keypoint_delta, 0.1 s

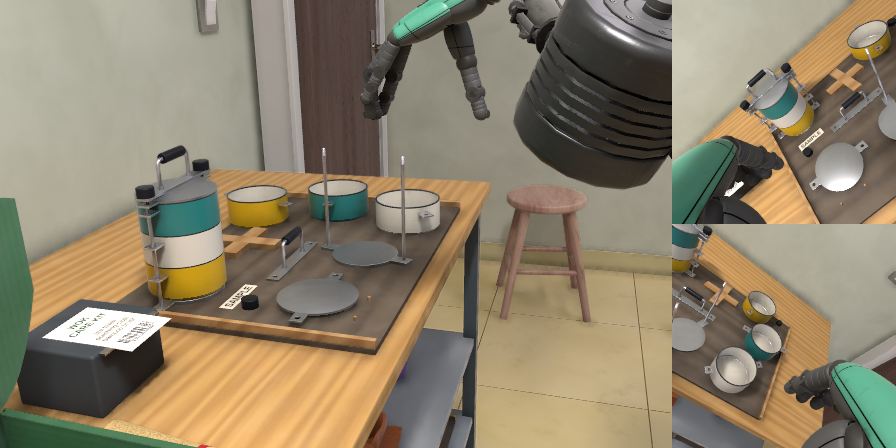R 347 82 1101, 0 100 0, -91 0 42, 96, tips 15 -12 123, 21 106 124, 4 106 125, -13 107 122, -28 104 102. L 98 135 775, 0 100 0, 91 0 -42, 96, tips 15 12 123, 21 -106 124, 4 -106 125, -13 -107 122, -28 -104 102. Base. Camera 1241, -2 33 94, 100 5 0

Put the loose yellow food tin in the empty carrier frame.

R500501503501501500501501500 L500500503501501500501501500 B505478516
